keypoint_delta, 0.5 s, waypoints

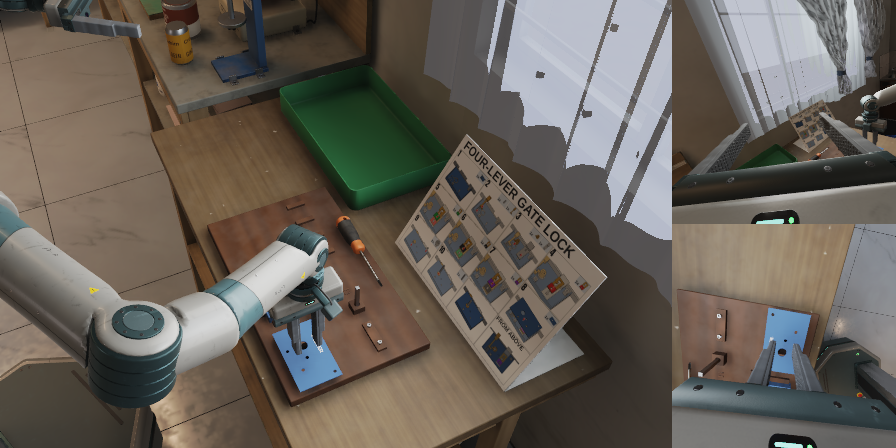R -58 1042 691, 0 100 1, -89 0 -45, 31. L -357 613 1144, 99 7 -14, -15 12 -98, 128. Base. Camera 1125, 0 72 69, 100 0 0

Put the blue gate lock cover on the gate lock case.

R504505492536500516463500484 L500500501500500499500501499 B500500500
